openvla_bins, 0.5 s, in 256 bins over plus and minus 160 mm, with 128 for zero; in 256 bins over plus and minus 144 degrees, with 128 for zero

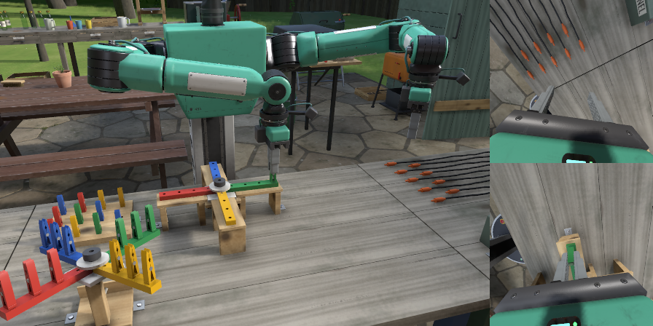R 73 10 955, 2 90 44, 20 43 -88, 11. L 456 -92 1007, 1 90 45, -42 41 -81, 68. Base. Camera 566, -1 -90 -44

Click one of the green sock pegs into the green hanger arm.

128 123 125 128 128 128 0 128 128 128 128 128 128 157 128 128 128
